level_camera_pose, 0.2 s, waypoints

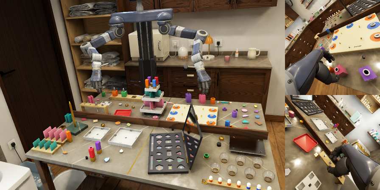R -353 590 1477, 1 100 -4, 0 -4 -100, 25, tips 15 27 124, 24 67 126, 6 67 125, -10 40 66, -21 39 60. L 367 657 1471, 1 100 -4, -22 4 97, 51, tips 15 -14 124, 24 -80 125, 7 -80 125, -10 -40 66, -21 -39 59. Base. Camera 752, -4 40 91, 100 9 0
R412647619501600496500496400025t500500500i500500500m500500500r500500500l500500500 L592664618501600496478504597051t500500500i500500500m500500500r500500500l500500500 B500500500

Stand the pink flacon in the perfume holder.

R405646612500600496500496400027i500501500m500501500 L592664618501600496478504597052t500499500l501500499
